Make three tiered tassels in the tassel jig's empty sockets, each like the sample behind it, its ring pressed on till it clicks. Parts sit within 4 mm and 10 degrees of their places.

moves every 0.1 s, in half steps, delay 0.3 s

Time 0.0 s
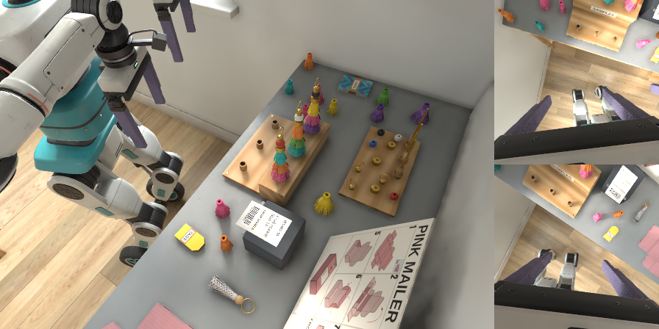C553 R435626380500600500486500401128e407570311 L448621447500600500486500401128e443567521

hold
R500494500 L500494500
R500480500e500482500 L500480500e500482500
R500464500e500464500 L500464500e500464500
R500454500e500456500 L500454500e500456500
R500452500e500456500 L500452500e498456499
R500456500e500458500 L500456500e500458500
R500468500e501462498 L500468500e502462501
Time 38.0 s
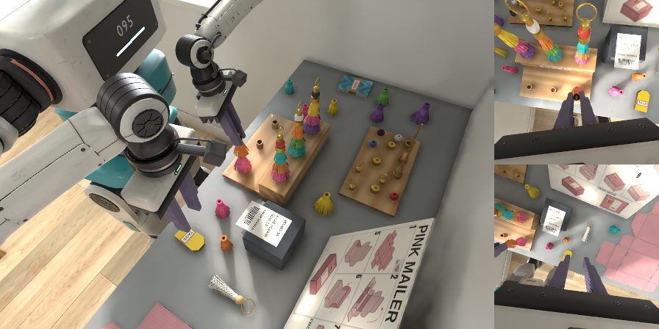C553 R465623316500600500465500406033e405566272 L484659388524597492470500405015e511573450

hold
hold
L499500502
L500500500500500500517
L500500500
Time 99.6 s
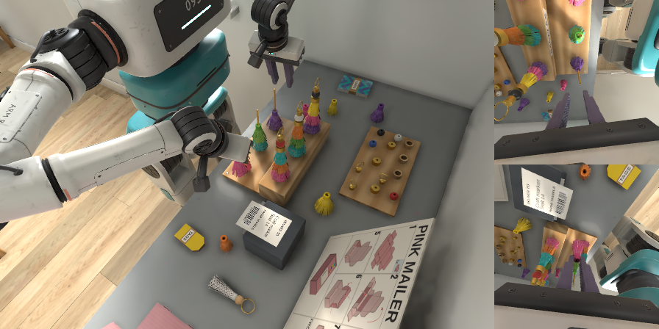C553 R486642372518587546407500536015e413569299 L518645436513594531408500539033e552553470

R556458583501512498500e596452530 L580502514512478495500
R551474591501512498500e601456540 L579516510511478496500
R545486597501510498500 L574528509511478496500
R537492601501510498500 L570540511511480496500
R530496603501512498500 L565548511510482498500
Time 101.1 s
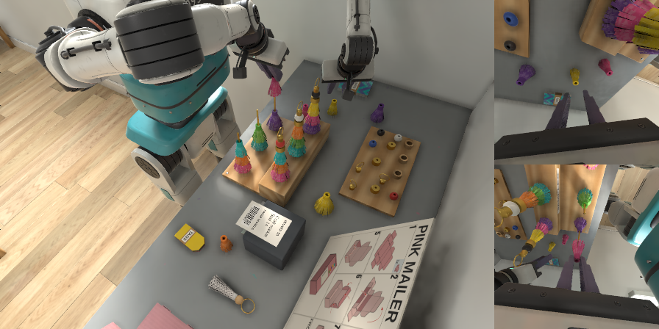C553 R510639429527587542416500554015e473548335 L557668444502586550400500504033e557571475

hold
hold
R498506499 L500512500500500500497
R498512499e505498504 L500526500
R498514499 L499536502
R501518498 L500538500
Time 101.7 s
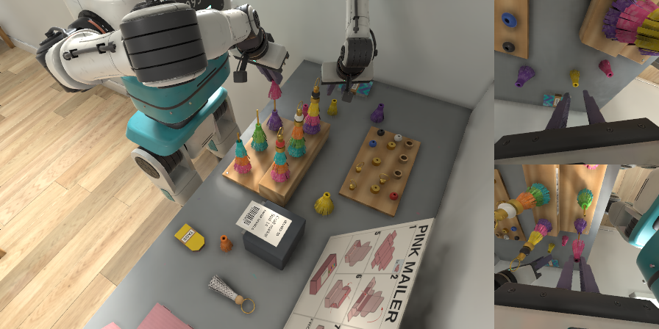C553 R510640429527587542416500554015e473549335 L557669444502587550400500504033e557573475

R500526500 L498530499500500500497
R500532500 L501520498
R500544500 L500510500498500499497
R500556500
R500560500e517544504
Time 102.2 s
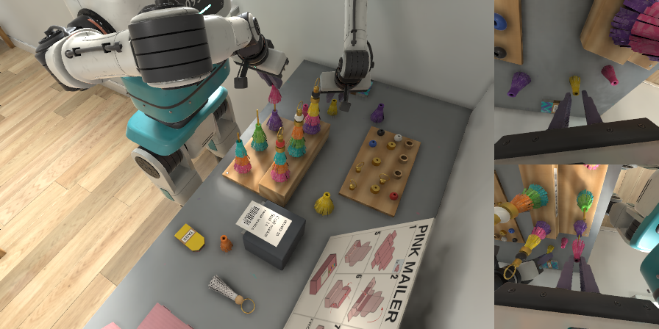C553 R509646429527587542416500554015e476553336 L557677444502586551400500504027e557578473

R500556500e515542505
R498544499
R498530499
R500516500
R500506500
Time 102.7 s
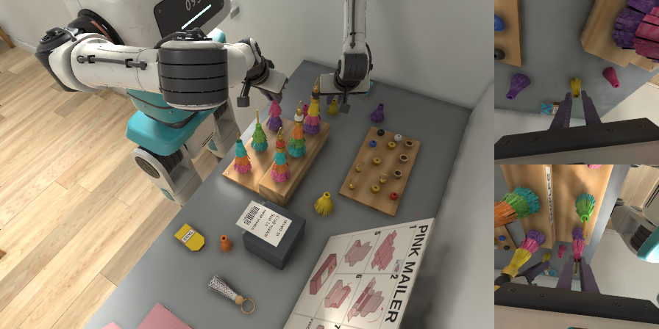C553 R509661429527587542416500554015e480564337 L557678444503587550400501504024e557578473

hold
hold
R500498500500500500518 L500500500500502500497
L500500500500502500496
hold
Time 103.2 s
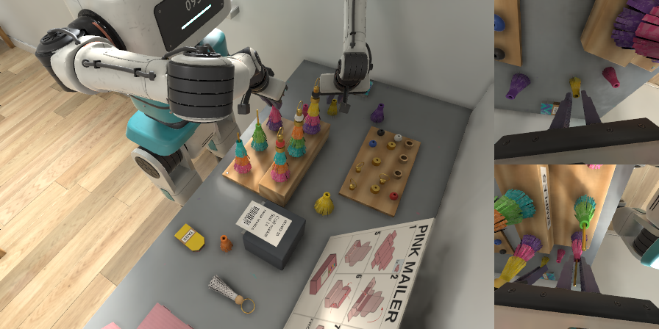C553 R509664429527587542416500554015e480567337 L557678444502587550400501504024e557578473

hold
L500500500500498500497
hold
L500500500500500500497
hold
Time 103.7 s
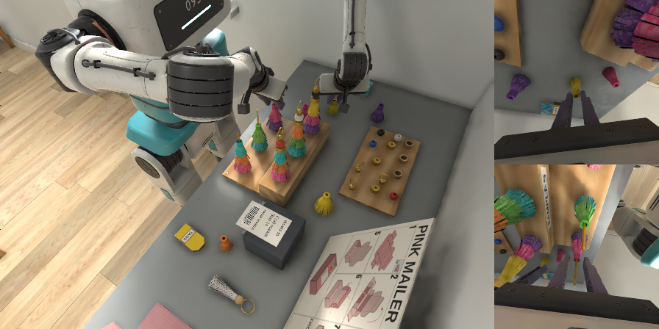C553 R509664429527587542416500554033e480566337 L557678444503587550400501504017e557578473

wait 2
R498474496 L500484500
R496448489e482446493 L500462500
R490430472496502502500 L498442499
R482424453495504503500 L496428499
R475432434492506506500 L489422498
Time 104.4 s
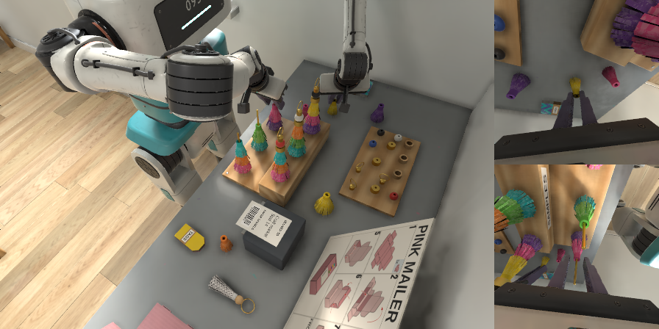C553 R509660428527587542416500554033e478561336 L557676444503587550400501505016e557576474

R470446421489506509500 L480422496502500501500e495458512
R465460412487508509500 L470428495e493456505
R466470405485508511500 L461432493502502501500
R465482400485508511500e426482454 L451440489502508501500
R463492399487508512500e427490456 L444448486500512500500
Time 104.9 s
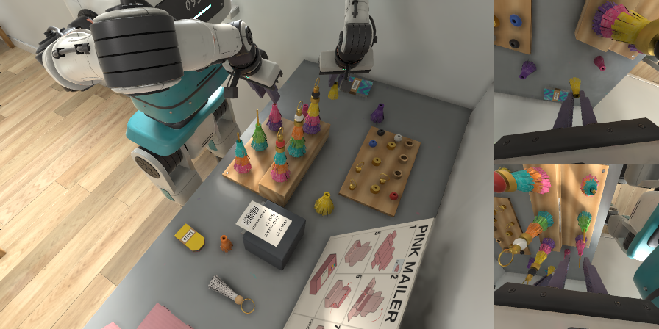C553 R503642412525591534419500558033e461543326 L554656444503587550400500505016e556564478

R463504399487508512500e433502458 L438456483500512500500
R466516399485508511500e439510463 L435462481502512501500
R466530402485508511500e447514470 L432468478502514501500
R466540405487508512500e456518475 L430474477502514501500
R468544406487508512500e460534470 L430476474502514501500
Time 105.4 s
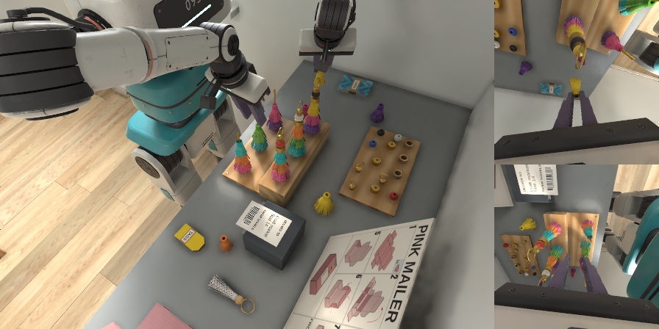C553 R493639385518596521423500564033e441542313 L539641440507587549401501514016e554556474

R466546407487508512500e459562462 L430478474500512503500
R465548409487508512500e455576461 L433482474499510502500
R467548410487510512500e455568469 L436488476500510500500
R467548410488508511500e449560477 L449496482
R467546413489506509500e446552483 L464504487
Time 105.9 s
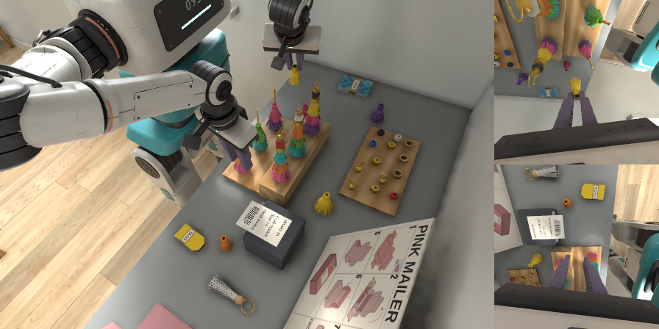C553 R484650359508599509428499570033e428555303 L520633433514587548404500527016e550551458

R467546419492504506500e444552488 L481518491
R471544427e444544494 L493528496
R479538448e457534497 L498528499
R488532468e479530500 L500522500499500502500
R496522486 L502516501
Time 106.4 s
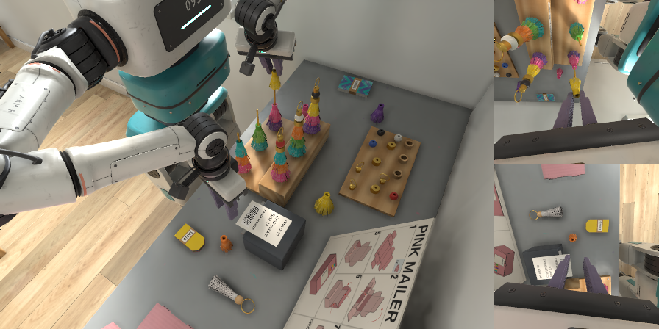C553 R474663335500600501433499574033e412570299 L509635429516586548405501530016e547552449

R500514497 L502512501
R500508500
hold
L500500500
hold
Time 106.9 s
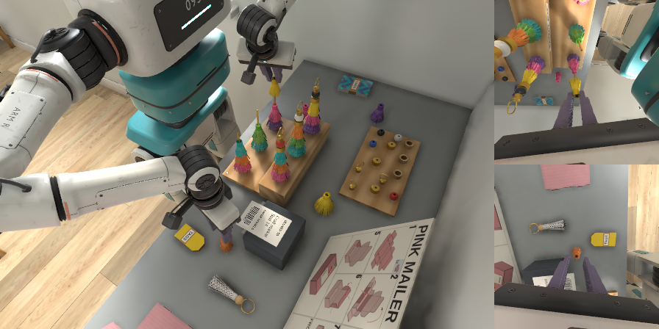C553 R472670329500600500432500574033e409574299 L509640429515587548405500530016e547554448

R500500500500500500497
R500512500500500500496 L500506500
R500524500 L498512499
R500534500 L498516499
R500536500500500500497 L500518500
R500530500 L500526500
R502520501498500499497 L500534500
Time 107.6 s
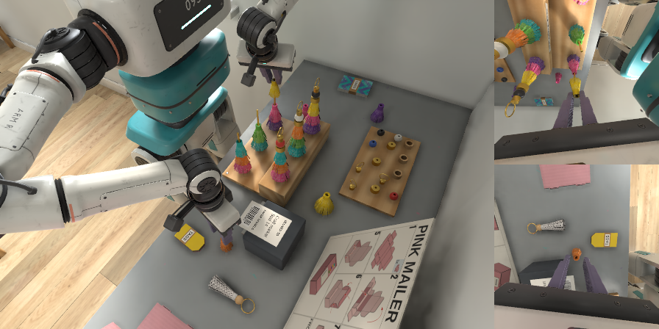C553 R472674329500600500433500574029e411576299 L509642429515587548405500530016e547556447

R500510500 L500544500
L500550500
L500544500
L500532500
L498516499
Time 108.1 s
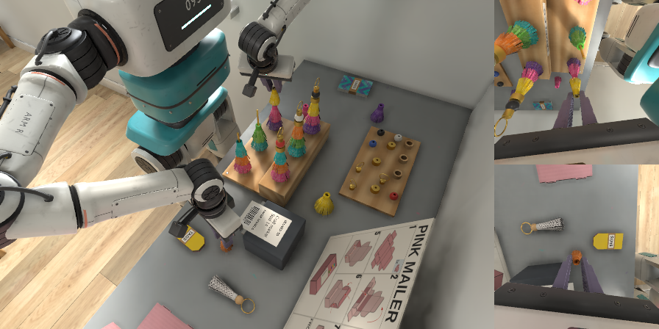C553 R472680329500600500433500574023e412578298 L509651429515587548405500530016e548562445

L500504500
hold
L500500500
R500500500500500500497 L500500500500500500517
R500500500500500500496
hold
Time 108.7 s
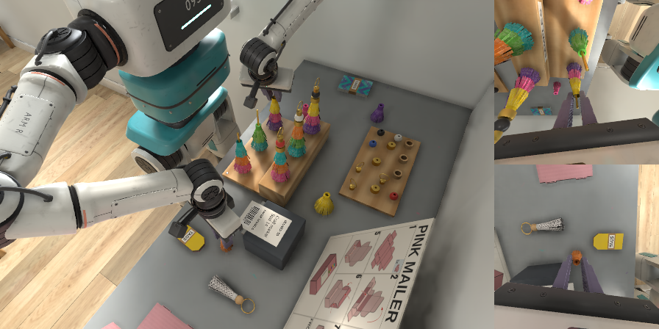C553 R472680329500600500433500574023e412578298 L509657429515587548405500530016e548565444

hold
hold
R500500500500500500497
hold
R500500500500500500497
hold
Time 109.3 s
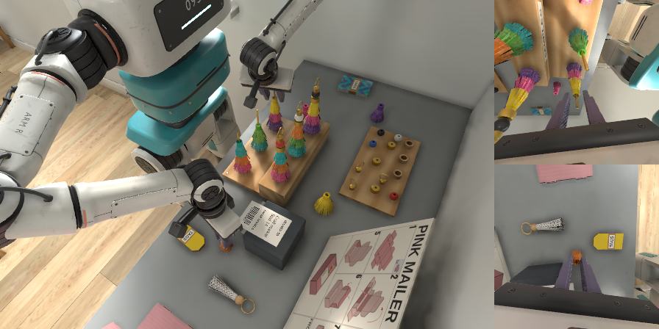C553 R472680329500600500433500574017e412578298 L509657429515587548405500530033e548565444

hold
R500500500500500500496
R500500500500500500509
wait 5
R500472500 L503472500
R500442503 L509444502500502500500
R502420513 L522432508497504500500e504450541
R505410525e495466503 L539430516497508500500e508448558
R509410542e513462503 L560440520496512502500e516458580
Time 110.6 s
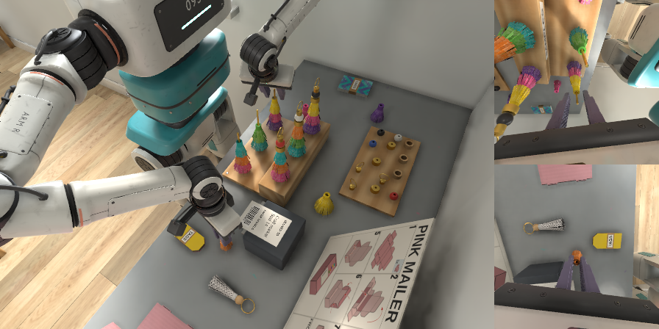C553 R472673329501600500433501574016e410576299 L510651429515587547405500531033e548561446

R511416557e531460503 L578458520495516503500
R514424573 L595478513492518503500
R518432579 L602494504492518503500
R523440586502500501500 L605508488493520502500
R526446589 L603520470493520502500
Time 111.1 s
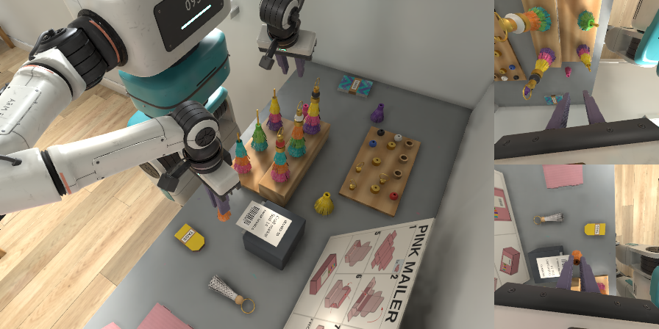C553 R475650342501600499433501574016e415566300 L528637434518590540409500542033e552553468

R531452590e592452532 L595530455493520505500e508520507
R536456592e594452541 L587538446493520505500e505520488
R538464594e594460550 L578546435492520503500e505528473
R539472595e592468559 L570552428492520503500e506534463
R540480598e591474566 L562554422490520505500e504536456
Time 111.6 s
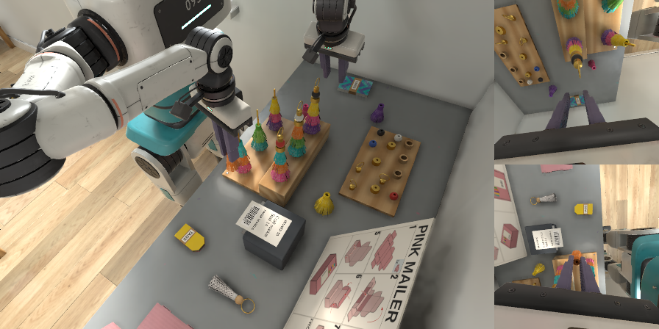C553 R482635367500600499433501574016e440553307 L555643425520593530418499558033e554558475

R537490601e586480572 L557556419490520505500e500540448
R533502603 L549560418492518503500e497544439
R528512599 L544562416493514502500e491546434
R521522582 L539562418494508500500e485550426
R514532560 L534560424497504500500e477552422
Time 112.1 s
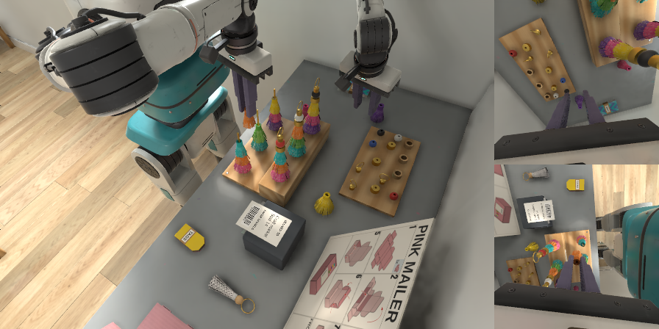C553 R493631394499600499433500574016e465546327 L572658405519596521430499571033e555569462

R508538531 L524552442
R502538510 L513542461
R502528501 L504528480
R500518500 L499518492
L500510497
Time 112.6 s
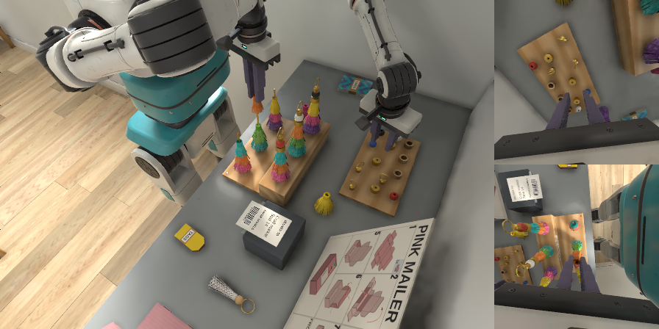C553 R496639408500600500433500574016e476549339 L580672389518597518432499574033e550582445

hold
R500500500
hold
R500502500 L498502499
R498506499 L498516499
R497512497 L498530499
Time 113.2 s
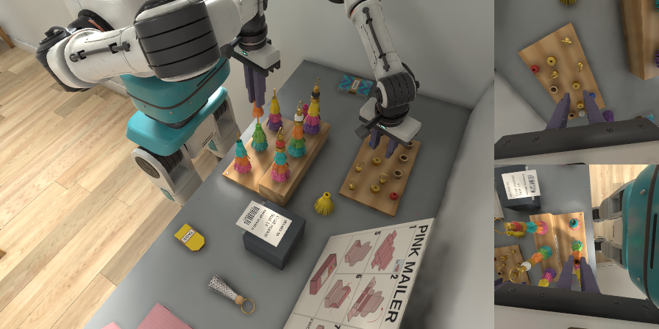C553 R496641408500600500433500574016e477550340 L580674388519597518433500574033e549583444

R498516499 L500542500
R498518499 L500546500
R500526500 L498538499
R501534498 L498524499
R501544498 L500512500
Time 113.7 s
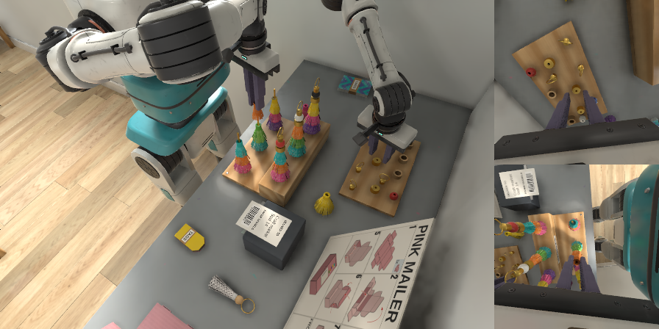C553 R496645408500600500433500574016e477552340 L580683388519597518433500574033e548589442

R500550500
R500544500
R500532500
R500516500
hold
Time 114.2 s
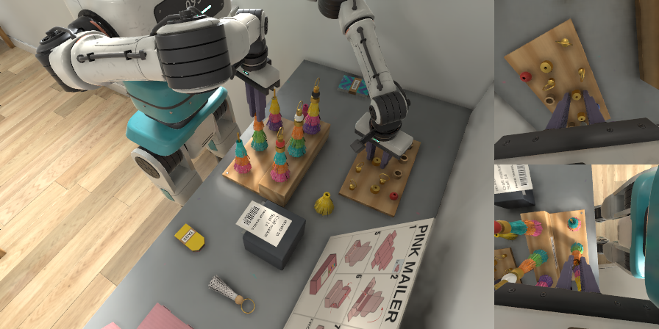C553 R496656407500600500433500574016e480558341 L580686388519597518433500574033e547591441

hold
hold
R500500500500500500517 L500500500500500500489
hold
hold
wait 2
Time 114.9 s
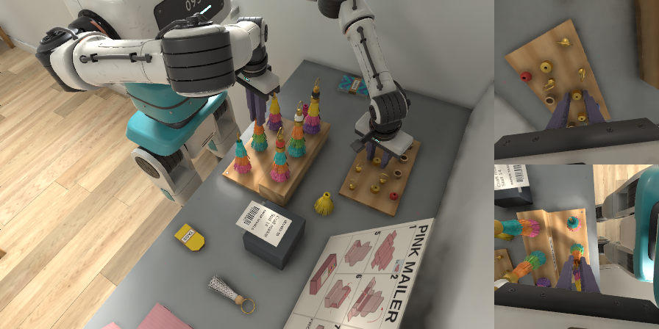C553 R496659407500600500433500574016e481559341 L580686388519597518433500574033e547591441

L500500500500500500497
hold
L500500500500500500496
L500500500500500500508
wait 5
R500474500
R500450497 L500496500
R499440486500504500500 L493476502
R498442472500508500500 L485450503e512456516
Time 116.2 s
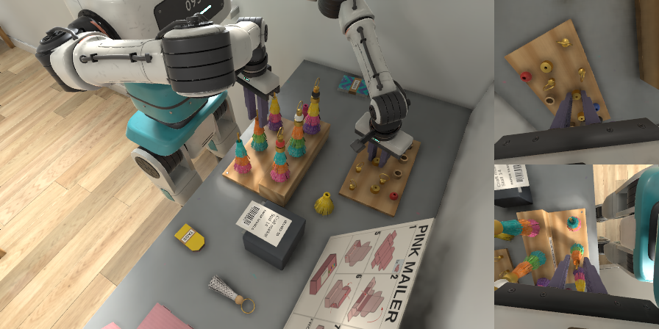C553 R496658408500600500433500574033e480558341 L580686388519597518433500574023e547591441

R498454451500516500500 L472428505500498500500
R494470431500524500500 L457414507500496500500
R494492415499530502500e443490437 L447412509502488501500
R493510407499534502500e440500438 L445414511502480501500
R489526406500534500500e439510439 L441416513502474501500
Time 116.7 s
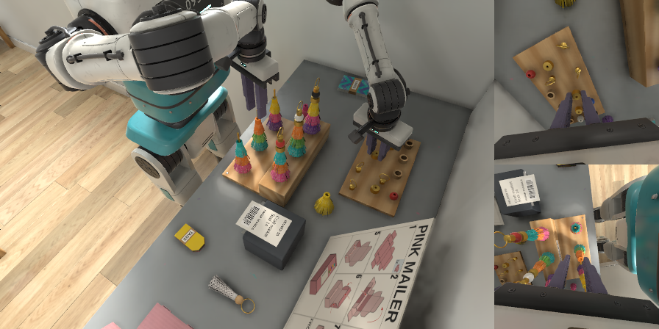C553 R495643399501600500440500580033e470550330 L575674388520597517432501573023e551580447

R486538409500534500500e441518443 L439416513502470501500
R481546418499530502500e447524451 L436418513502470501500
R479548429499524502500e455526461 L433420513502470501500
R481542452498514499500e467520474 L430424516500470503500
R487532473498506499500 L426428518500470503500e492456509
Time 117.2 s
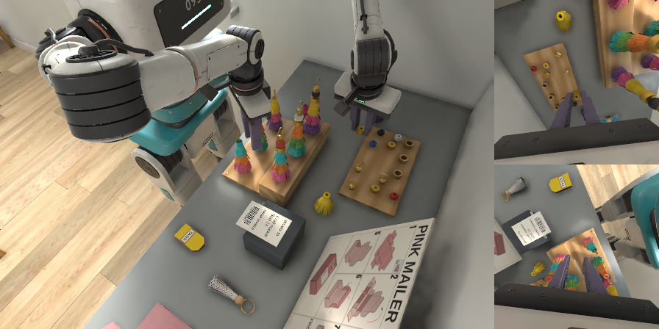C553 R492649374500600501468499595033e454554314 L559650391516597521418501557023e551566451

R495518488 L421434524502470501500e491458508
L417442526502472501500e491462508
L414460532502472501500e492470509
L412474538500472503500e495476512
L416496549502472504500e500486518
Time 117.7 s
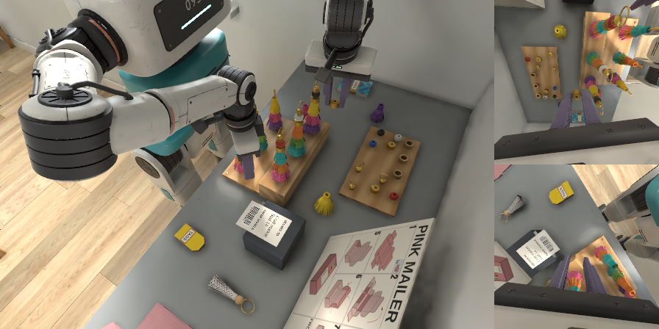C553 R489658365500600500477500597033e449558310 L539630397510597524406501533023e549554454

L422514559500474503500
L434530570502480501500
L446540575502488501500
L460548577500494503500
L474550570
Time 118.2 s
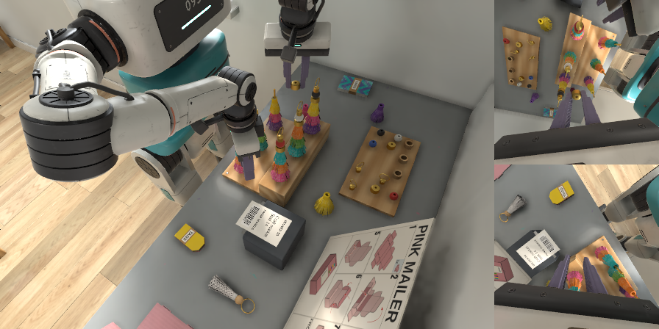C553 R489658365500600500477500597033e449558310 L517628410504597525400501509023e549550460

L484544549e509514521
L492536528502500501500
L496524510
L500516503
L500508500
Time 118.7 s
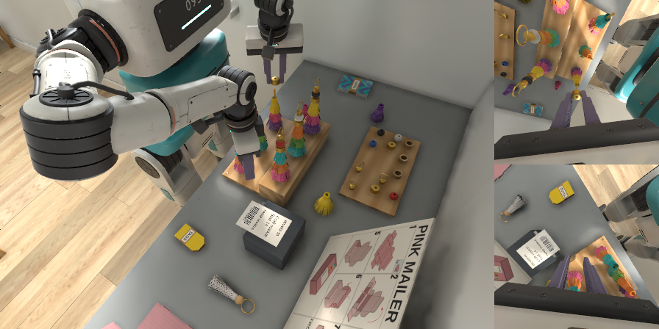C553 R489658365500600500477500597033e449558310 L509640428502597525400500505023e553555467

hold
hold
hold
L500512500
L500524500
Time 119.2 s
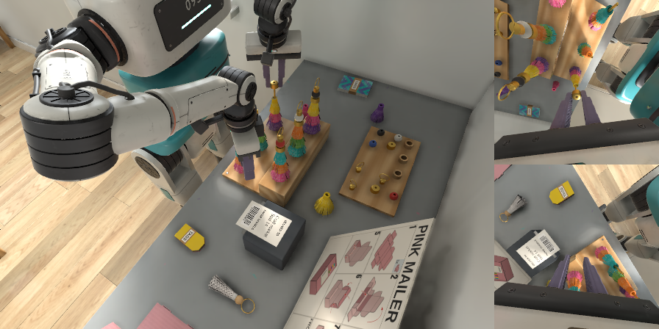C553 R489658365500600500477500597033e449558310 L508644428501597526400500505023e553556467

L502524501
L500522500
L500526500
L501530498
L500530500
L500528500
